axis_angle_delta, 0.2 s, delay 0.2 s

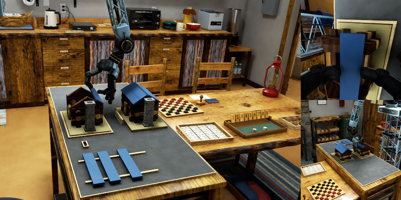R 554 29 1019, -55 -2 -84, 84 0 -55, 32, tips 0 -29 158, 30 94 176, 0 26 161, -30 95 176. Camera 226 -1469 1564, 37 86 -36, 93 -37 7

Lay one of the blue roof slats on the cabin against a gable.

position: 0.0 0.2 -0.6; rotation: -0.47 -0.80 0.36 2.0; gripper: 1.7; thumb: 0.0 1.4 -0.8; index: 0.0 0.1 0.0; middle: 0.0 -2.1 -1.1; ring: 0.0 0.0 0.0
